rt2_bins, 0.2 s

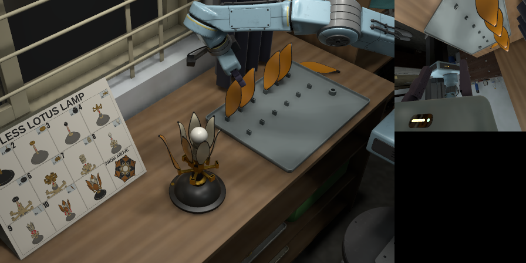R 541 380 278, -23 -44 -87, 85 -53 5, 59. Base. Camera -191 1342 1139, 49 -55 -67, -73 -68 2

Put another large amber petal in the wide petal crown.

0 128 128 128 128 128 128 47 128 101 128
